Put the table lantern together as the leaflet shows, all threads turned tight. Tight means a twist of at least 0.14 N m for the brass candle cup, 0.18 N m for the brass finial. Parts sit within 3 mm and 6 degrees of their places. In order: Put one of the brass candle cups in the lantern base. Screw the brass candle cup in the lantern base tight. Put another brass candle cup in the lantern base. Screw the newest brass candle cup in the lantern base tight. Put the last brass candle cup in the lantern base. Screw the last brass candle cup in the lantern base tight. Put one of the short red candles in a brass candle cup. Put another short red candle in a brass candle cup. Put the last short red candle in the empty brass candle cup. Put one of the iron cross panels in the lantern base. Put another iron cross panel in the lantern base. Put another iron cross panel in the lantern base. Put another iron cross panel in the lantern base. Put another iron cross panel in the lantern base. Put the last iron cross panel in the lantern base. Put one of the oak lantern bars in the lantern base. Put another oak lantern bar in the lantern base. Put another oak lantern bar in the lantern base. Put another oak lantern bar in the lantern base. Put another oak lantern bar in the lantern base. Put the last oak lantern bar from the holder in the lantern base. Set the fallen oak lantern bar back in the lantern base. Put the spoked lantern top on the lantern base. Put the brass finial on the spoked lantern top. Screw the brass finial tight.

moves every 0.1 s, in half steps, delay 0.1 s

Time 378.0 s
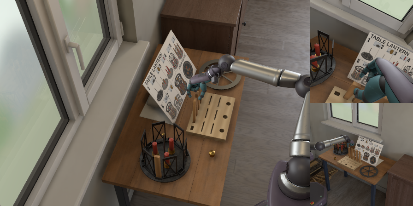C550 R531853555487596477406496533018t514524624i515570626m506543574r490540566l479539560e642800519

hold
hold
R500498496
hold
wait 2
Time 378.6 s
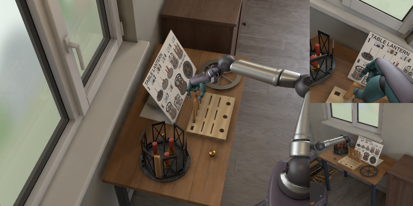C550 R531853555488597477406496533018t514524624i515570626m506543574r490540566l479539560e642800519

R500514496t500505500i500494500
R500532494499502502500
R500546494t500505500i500494500
R501546496t500505500i500494500
R501530498i500494500
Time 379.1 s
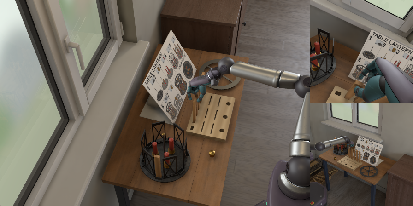C550 R530857555487596477406495534011t515529624i515565626m506543574r490540566l479539560e642802519

R501514496t501504500i501493500
Rt500504500i501493500
Rt500505500i501493500
Rt500502499i500496498
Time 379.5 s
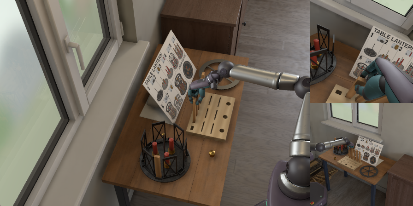C550 R530861555487596477406495534003t515533625i516558626m506543575r490540566l479539560e642804519

Rt501506498i501492497m500500498r500500499l500500499
Rt501511496i502489495m500500497r500500497l501500497
Rt501513496i502489496m500500497
R501492498i502488496m500500497r500500497l501500497e502504501
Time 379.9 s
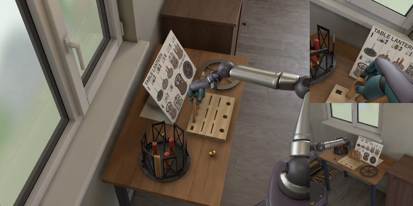C550 R531861555487596477406495534001t515533624i516556626m506543573r490540565l479539558e642804519

R501484498m500500497r500500497l501500497e500500500
R501460498m500500497e500486496
R501434498m500500497r500500497l500500498e497470490
R498408495e494460487
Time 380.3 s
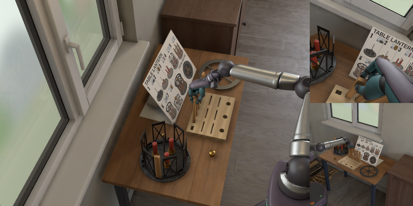C550 R530859555487596477406495534001t515534624i516556626m506543569r490540561l480539555e642803519

R492392488500498500500m500500497r500501497l500501498e488456487
R471384470500492500500e471452487
R448382450500486500500t502512496m500500497e450454490
R424382429500480500500r499501499l500501499e431454491
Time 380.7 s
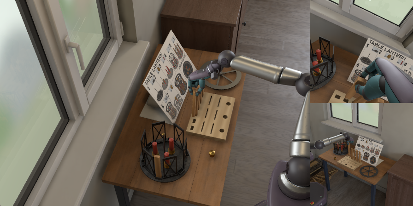C550 R529842553487596477406495533001t515534624i516556626m506544566r491540558l479540553e640796517

R409382414500478500500e416458490
R401386407500476500500m500501498r500501499l500501499e404460487
R400396404500476500500e397468484
R400418404500474500500e393478483
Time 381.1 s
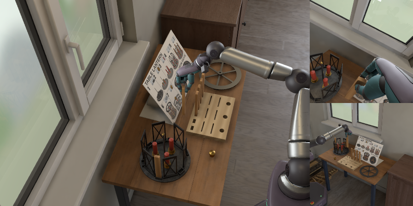C550 R514822540490596475402495521001t515534624i516556626m506544564r490541557l478541552e627788515

R400442404502474501500r499502499l500501499e396488482
R400468404502476501500e396498482
R401484405500476500500
R401496405500476500500
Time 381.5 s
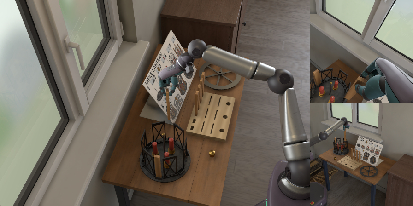C550 R496810523494597474400496505001t515534624i516556626m506545563r490543556l478542551e608785512

R401498407500476500500
R401500407499476502500
R404498410499476502500
R420504423500480500500
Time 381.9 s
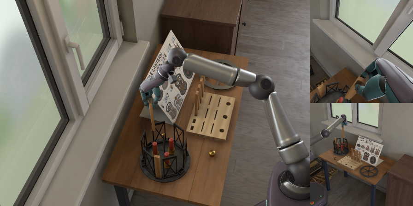C550 R478810507499596474401496490001t515534624i516556626m506545563r490543556l478542550e589787506

R441514441502484501500
R466540466e467530492
R486568486
R497594497
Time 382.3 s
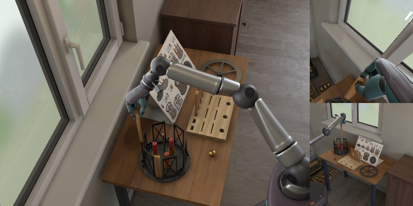C550 R466812496501597474402496480001t515534624i516556626m506545563r490543556l478542550e575790500

R503608499
R503614499
R503616499e513550533
R501612498e508556529
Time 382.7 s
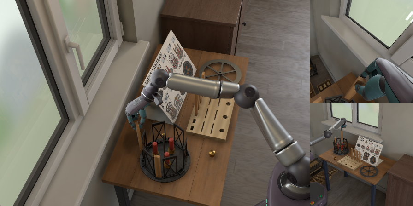C550 R466830495501597474402496480001t515534624i516556626m506545563r490543556l478542550e578797506

R503606499e506552524
R503580499
R503552499
R503524499
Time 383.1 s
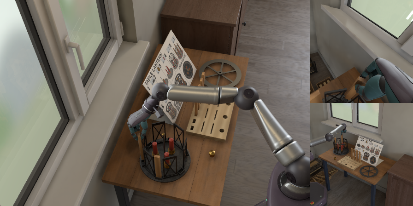C550 R466849495501596474402496480001t515534624i516556626m506545563r490543556l478542550e580806510

hold
hold
hold
hold
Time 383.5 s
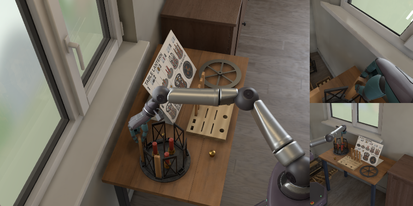C550 R466852495501597474402495480001t515534624i516556626m506545563r490543556l478542550e580807511

hold
R501502498
R501506498498502499500
R501512498
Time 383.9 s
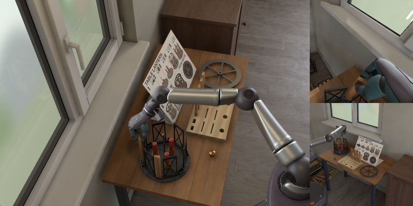C550 R466852495501597474402495480001t515534624i516556626m506545563r490543556l478542550e580807511

R503512499498504499500
R503512499
R503512499500504500500
hold
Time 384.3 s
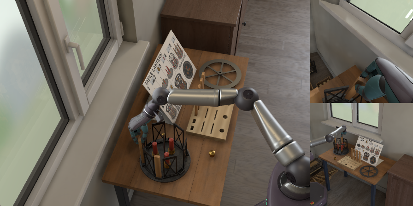C550 R466855495501596473402496482001t515534624i516556626m506545563r490543556l478542550e580808511

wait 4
R503498499
hold
R503500499500502500500
hold
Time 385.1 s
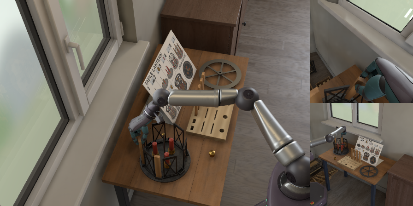C550 R466856495501596473402496483001t515534624i516556626m506545563r490543556l478542550e580808511

hold
R503500499500502500500
R503504499
R503508499
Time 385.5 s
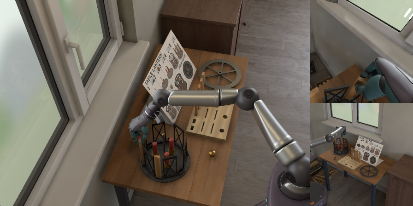C550 R466856495501596473401496484001t515534624i516556626m506545563r490543556l478542550e581808511

hold
hold
hold
hold
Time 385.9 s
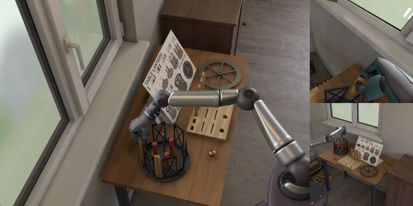C550 R466858495500596473401496484001t515534624i516556626m506545563r490543556l478542550e581808511

hold
R503510499
R503518499
R504522501
R504516501
hold
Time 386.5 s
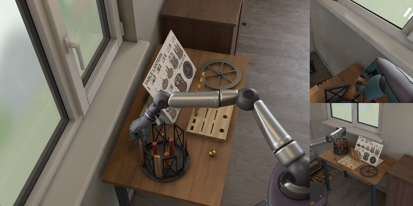C550 R466860495500596473401496484001t515534624i516556626m506545563r490543556l478542550e581809512

R503502499
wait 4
R502500501
hold
hold
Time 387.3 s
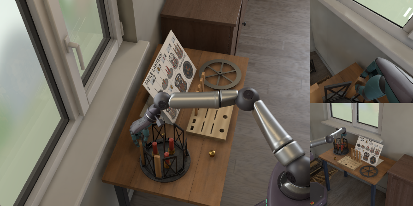C550 R466861495500596473401496484001t515534624i516556626m506545563r490543556l478542550e581809512

hold
Rt502508498i502490497
Rt500503499i500497499
Rt500499500i500501500
Rt499497500i499503500
Rt500495500i499505500
Rt500488500i499515499m500499505r500498504l500498504
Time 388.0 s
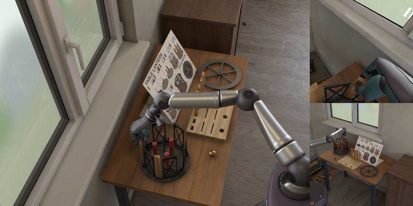C550 R466862496500596473401496484005t515531624i516558626m506545563r490543556l478542550e581810512

Rt500492500i499512499m500499504r500499504l500499503
Rt500497500m500499508r500498507l501498505
Ri500501500r500500504l501499502
Rm500501504r500500503l500500502
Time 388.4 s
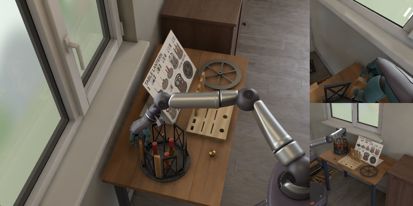C550 R466862496500596473401496484019t515523624i515571625m506543569r490541562l478540555e581810512

R503496499m500500502r500500502l500500502
R503490499m500500502r500500502
R503478499m500500502r500500502
R501454498m500500502l501500502
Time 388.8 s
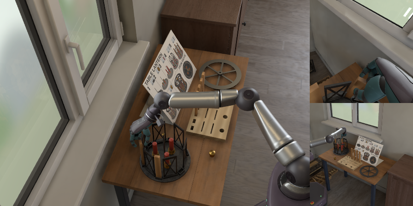C550 R466861496500596473401496484018t515524624i515570625m506543573r490541564l478540557e581809512

R504434501r500499501e500478494
R514428509500506500500
R530436522499514502500r500499501
R557458547500526500500
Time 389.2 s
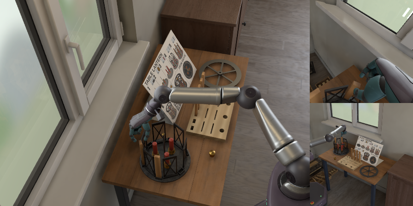C550 R467851497500596473401496486018t515524624i515570625m506543574r490540566l479540559e582805511

R581476569500534500500
R597492584500540500500
R595498583500538500500e607460517
R575500563500532500500e580470509
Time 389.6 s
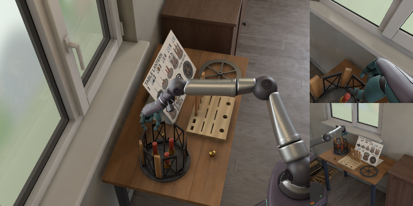C550 R481846509494596474400495507018t515524624i515570625m506543574r490540566l479540559e597796515

R547500539500522500500
R523498517
hold
hold
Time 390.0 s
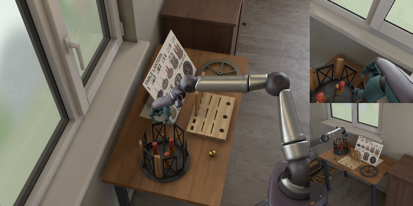C550 R489847516490596474402495519018t515524624i515570625m506543574r490540566l479540559e609792516

hold
hold
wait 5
B498495500
B493484500
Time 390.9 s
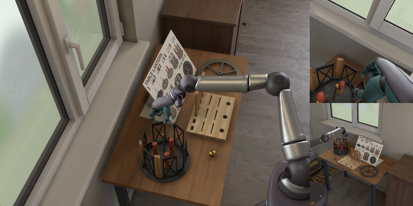C550 R489847516491596474402495519018t515524624i515570625m506543574r490540566l479540559e609792516

B487471500
B481460500
B477452500
B474446500
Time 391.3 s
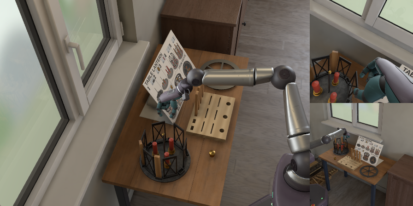C550 R498846527491596475402495519018t515524624i515570625m506543574r490540566l479540559e617792525

B473443500
B474444500
B476449500
B479456500
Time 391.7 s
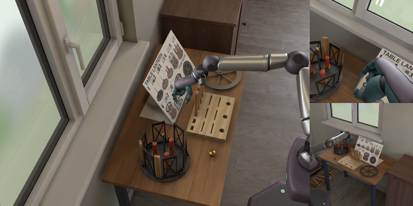C550 R516846547490596474402495519018t515524624i515570625m506543574r490540566l479540559e634792544

B483465500
B489477500
B495489500
hold
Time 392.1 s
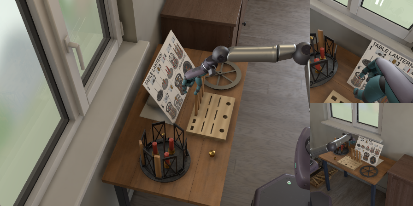C550 R526846558490596474402495519018t515524624i515570625m506543574r490540566l479540559e645792557

hold
hold
hold
hold
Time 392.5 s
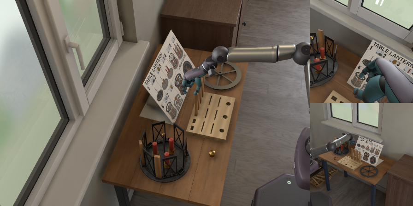C550 R525847558491596474402495519018t515524624i515570625m506543574r490540566l479540559e646792558

hold
hold
R518502513500508500500
R534508528502518501500
R549522540503524499500
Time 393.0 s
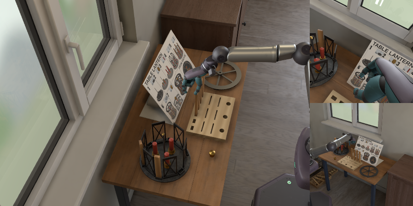C550 R526847558490596474402495520018t515524624i515570625m506543574r490540566l479540559e647792558

R550536538503524499500
R534532528
R518518513500508500500
hold
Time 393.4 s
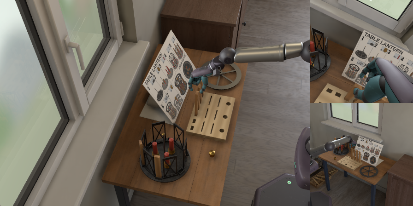C550 R534852565488597477406496533018t515524624i515570625m506543574r490540566l479540559e653788557

hold
hold
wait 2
R500498496
hold
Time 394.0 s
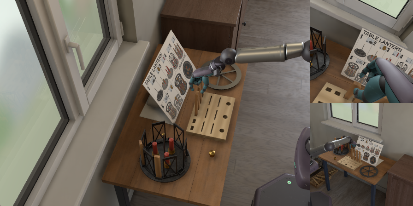C550 R534852566487596477406496534018t515524624i515570625m506543574r490540566l479540559e654787557

hold
hold
R501514498t500505500i500495500
R498532499
R498546499i500495500e492520510
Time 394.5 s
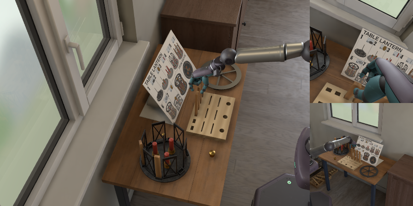C550 R534853565487596477406496534016t515525624i515569625m506543574r490540566l479540559e653787557

R498546499t500504500i500495500e492520510
R503532499t500504500i500495500e495514507
Rt500504500i501495500e499508504
Rt500504500i501495500
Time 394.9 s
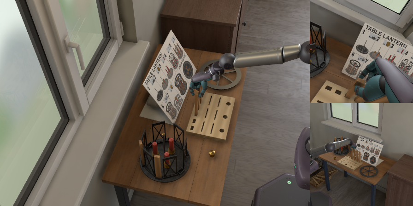C550 R534861566487596477406496534007t515531624i515562626m506543574r490540566l479540559e652791558

Rt500504500i501495500
Rt499504500i500495500
Rt500502499i500497499
Rt501506498i501493497m500500498r500501498l500500499
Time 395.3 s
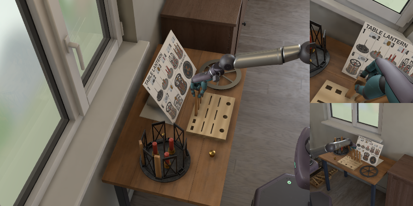C550 R534861566487596477406496534002t515534625i516558626m506543574r490540566l479540559e652791558

R501498498t501511496i502490496m500500497r500500497l500500497
R501494498t501512496i502490496m500500497r500500497
R501484498i502489496m500500497r500500497l501501498
R501460498m500500497r500500497l501501498
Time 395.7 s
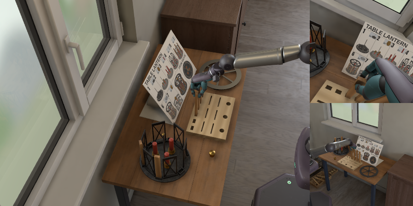C550 R534861566487596477406496534000t515535624i516557625m506543572r490540563l478540557e652791558

R501436498500502500500m500500497r500500497l501501498
R500410494m500500497r500500497l500500498e508468484
R499396487500502500500e507460477
R491386462500506500500m500500497r500501497l500500498e501442464
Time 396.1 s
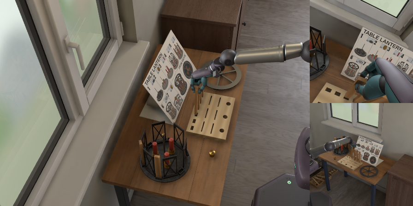C550 R534852566487596477406496534000t515535624i517557625m507543568r490540560l479541554e653787556

R482384433500512500500e491420445
R474382400500516500500m500500497l500501498e482404425
R469384379500520500500e476398410
R466388369500522500500m500501498r500501499l500501499e471404401
